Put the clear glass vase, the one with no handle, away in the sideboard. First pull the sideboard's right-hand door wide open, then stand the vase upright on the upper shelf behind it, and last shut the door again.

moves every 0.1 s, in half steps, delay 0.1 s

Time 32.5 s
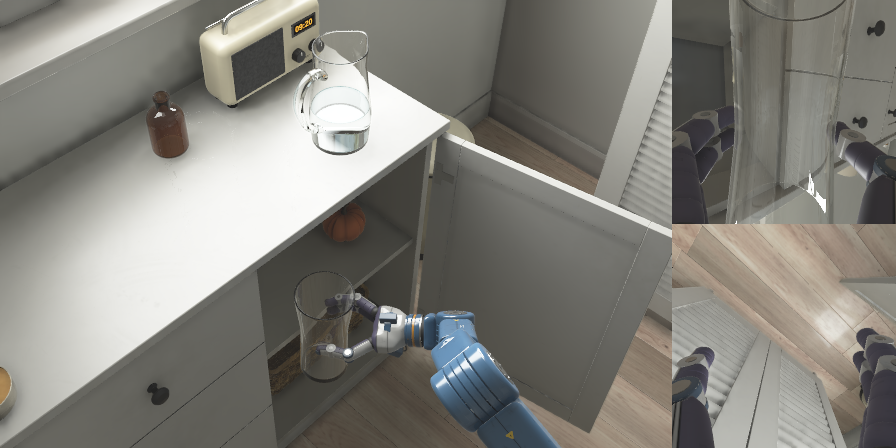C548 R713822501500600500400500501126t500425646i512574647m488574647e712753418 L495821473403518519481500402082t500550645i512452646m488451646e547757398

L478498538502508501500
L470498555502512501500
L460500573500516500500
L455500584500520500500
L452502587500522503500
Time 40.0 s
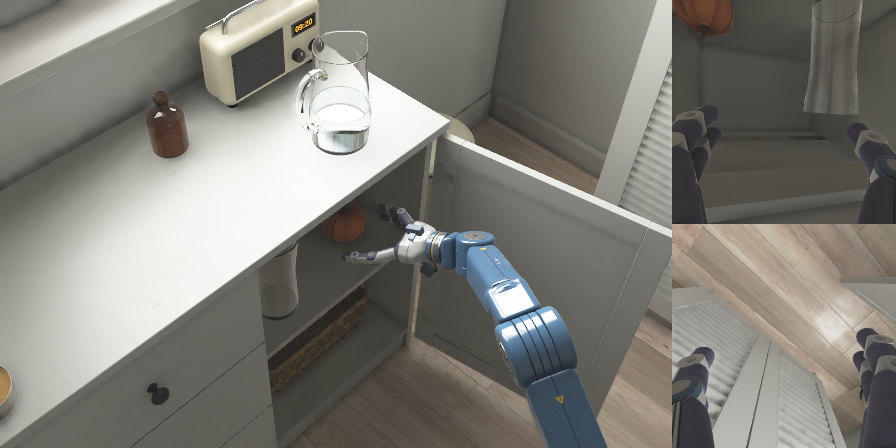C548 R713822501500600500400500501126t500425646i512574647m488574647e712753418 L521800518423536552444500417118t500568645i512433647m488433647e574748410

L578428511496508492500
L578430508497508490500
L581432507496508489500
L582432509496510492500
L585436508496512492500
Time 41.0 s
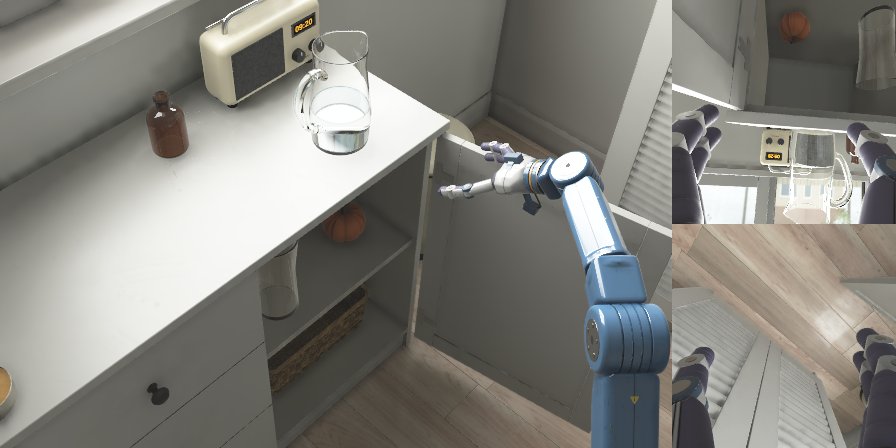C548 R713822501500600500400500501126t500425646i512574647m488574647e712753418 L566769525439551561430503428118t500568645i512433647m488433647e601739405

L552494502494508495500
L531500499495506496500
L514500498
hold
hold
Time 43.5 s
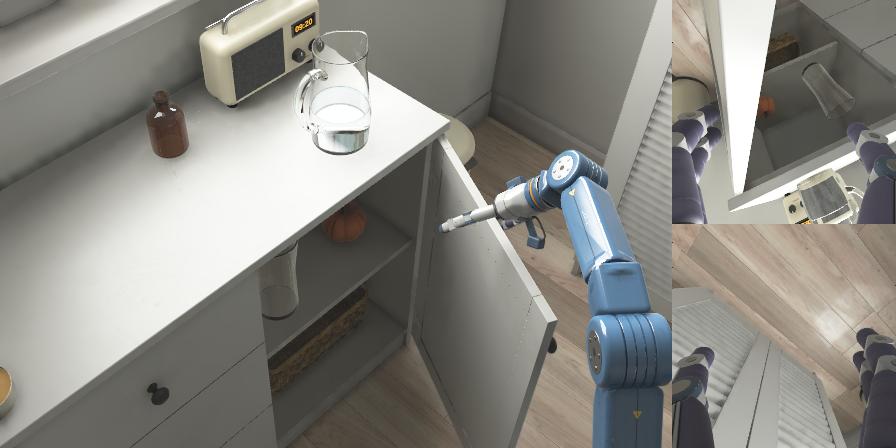C548 R713822501500600500400500501126t500425646i512574647m488574647e712753418 L556777493441577526422456455118t500568645i512434647m488433647e593732395

L433492453487498510500
L432492457487498510500
L431492461490498510500
L430494466490498510500
L429494470493496509500
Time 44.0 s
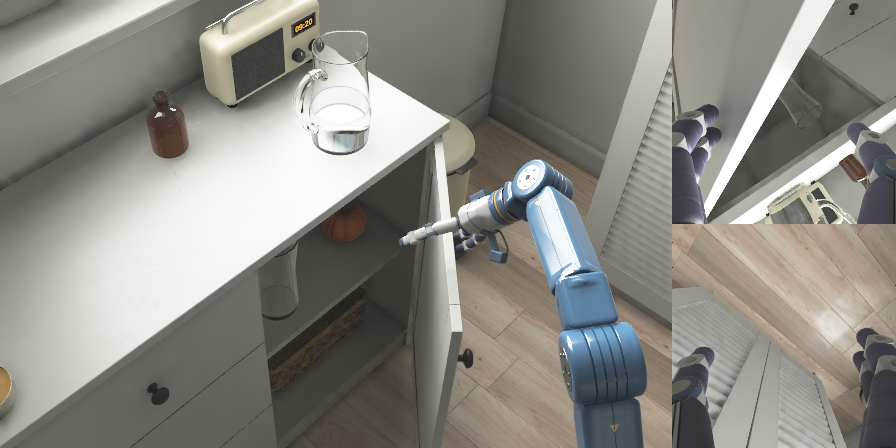C548 R713822501500600500400500501126t500425646i512574647m488574647e712753418 L538775484435574518426446459119t500568646i512433647m488431646e582731389

L427494476494496511500m500502500
L429494480495496509500
L430494483495496509500m500503501
L430496488497498510500m500501500
L434496494500498510500
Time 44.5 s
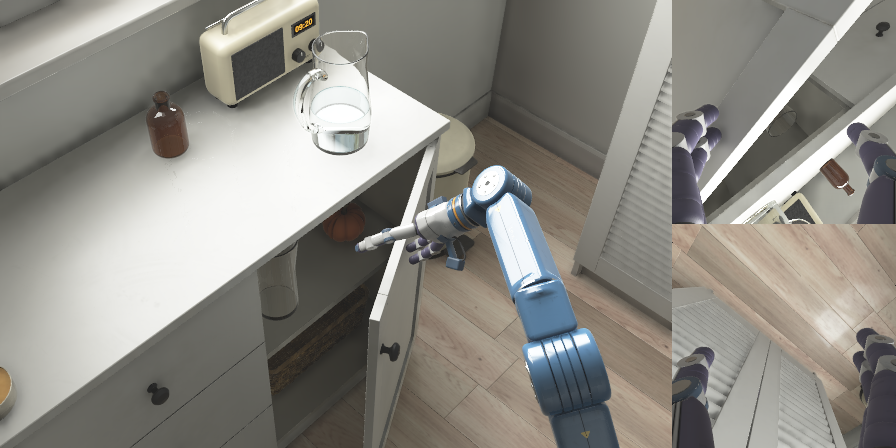C548 R713822501500600500400500501126t500425646i512574647m488574647e712753418 L518774480429569513432438460119t500568646i512433647m488432646e571734389

L438496497500496510500
L442496500500496510500
L446498504503498510500
L451498507503498510500
L457498509503498510500
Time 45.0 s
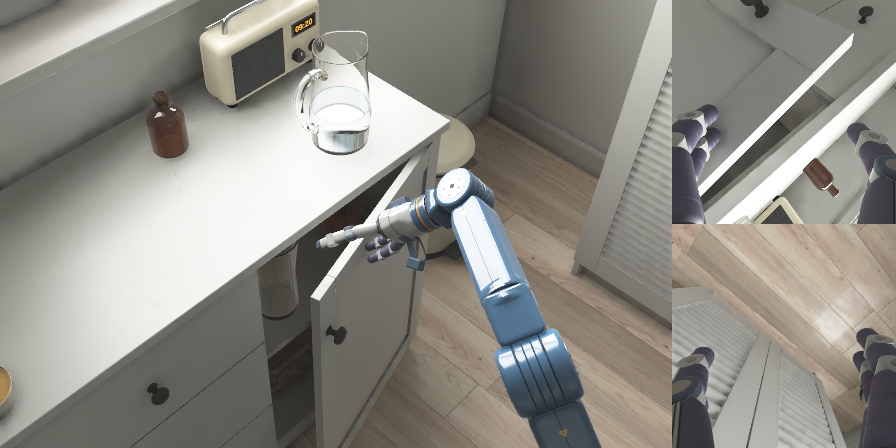C548 R713822501500600500400500501126t500425646i512574647m488574647e712753418 L503773481423563511439433458119t500568646i512433647m488433646e564739392

L460500512504498508500
L463500512504498508500
L467502510504498508500
L473504509504498508500
L475502509504498508500
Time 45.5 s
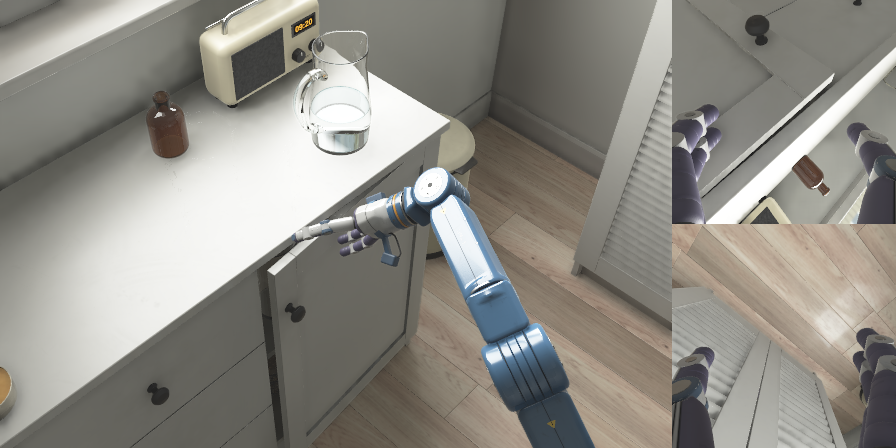C548 R713822501500600500400500501126t500425646i512574647m488574647e712753418 L492774486418557512445430454118t500568646i512433647m488433646e562744398

L475504506
L478504503503500505500
L482504501502500507500
L488504499
L501498496
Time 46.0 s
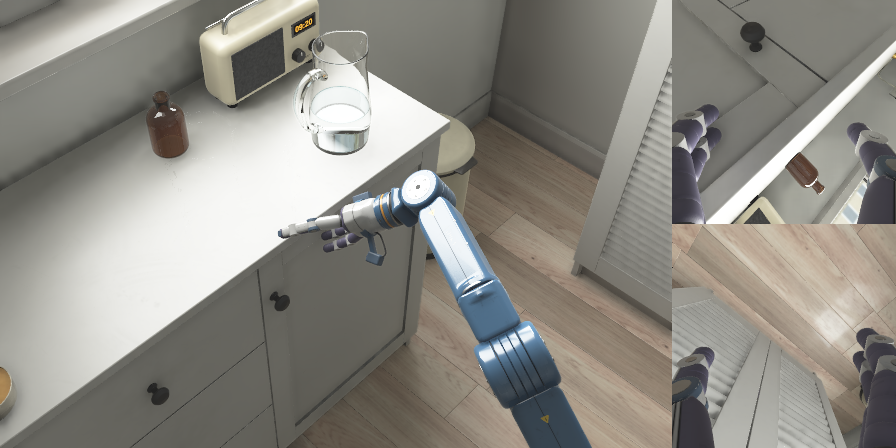C548 R713822501500600500400500501126t500425646i512574647m488574647e712753418 L487775488416553512448428453118t500568646i512433647m488433646e561748401

L516488490
L535474482
L547464476
L548462474
L547464473
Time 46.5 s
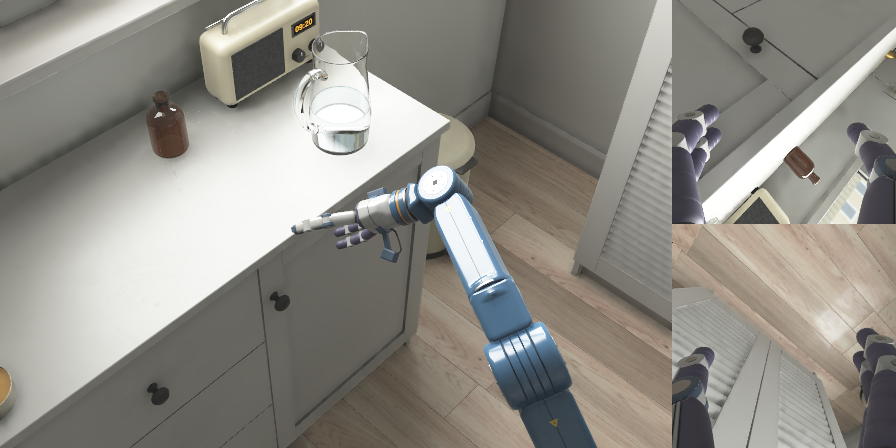C548 R713822501500600500400500501126t500425646i512574647m488574647e712753418 L497767484416553512448428453118t500568646i512433647m488433646e564742396

L537472476
L522482482
L509492489
hold
hold
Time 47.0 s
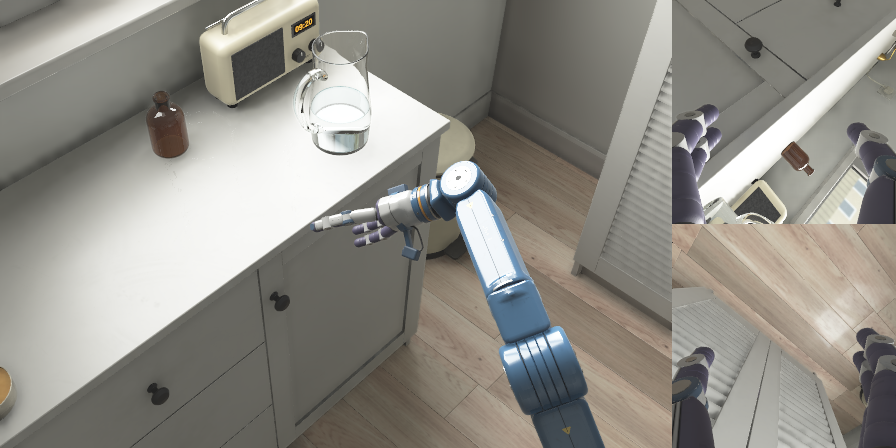C548 R713822501500600500400500501126t500425646i512574647m488574647e712753418 L501764482416553512448428453118t500568646i512433647m488433646e567738392

hold
L499500494502500501500
hold
hold
hold
hold
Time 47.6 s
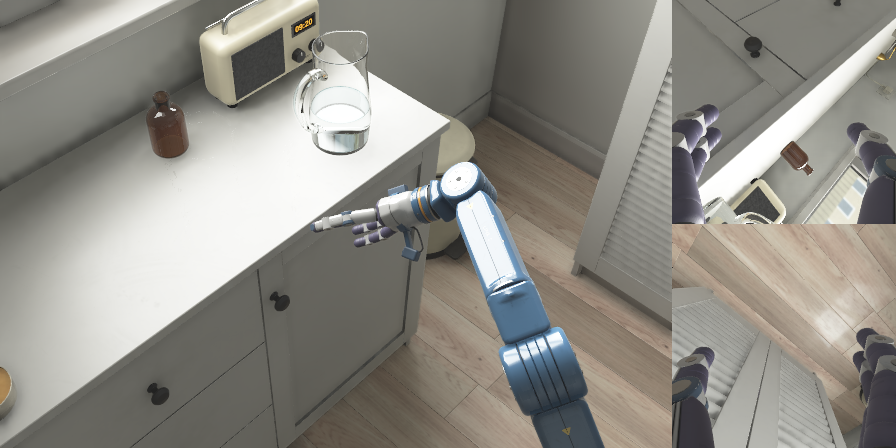C548 R713822501500600500400500501126t500425646i512574647m488574647e712753418 L501764481416552512449428453118t500568646i512433647m488433646e566738392

hold
hold
hold
hold
hold
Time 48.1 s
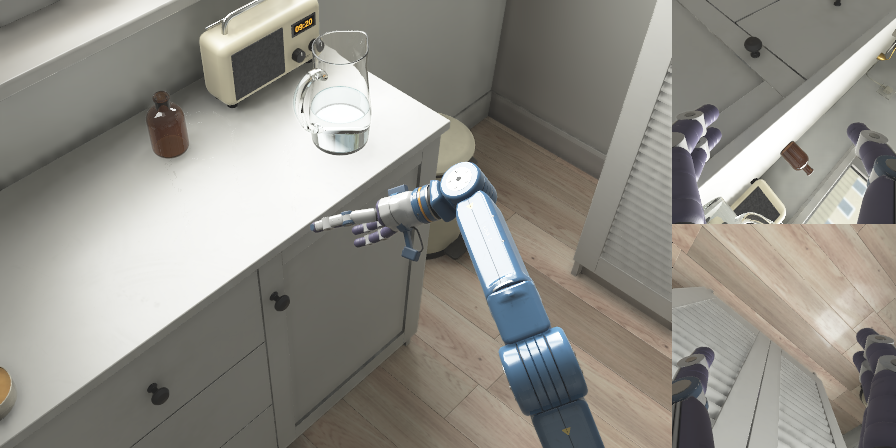C548 R713822501500600500400500501126t500425646i512574647m488574647e712753418 L501764481416552512448428453118t500568646i512433647m488433646e566738392

done
